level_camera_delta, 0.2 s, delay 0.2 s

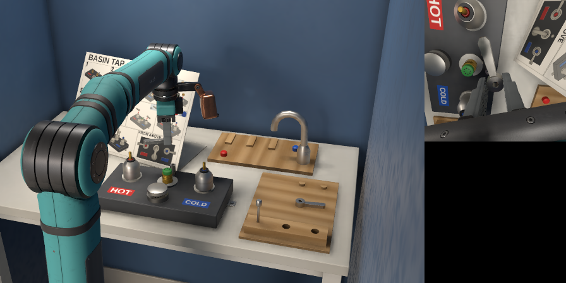R -126 690 1302, 0 100 0, -8 0 100, 24. Camera 837, 0 47 88, 100 0 0

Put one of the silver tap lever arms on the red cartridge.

R412490472500536500476
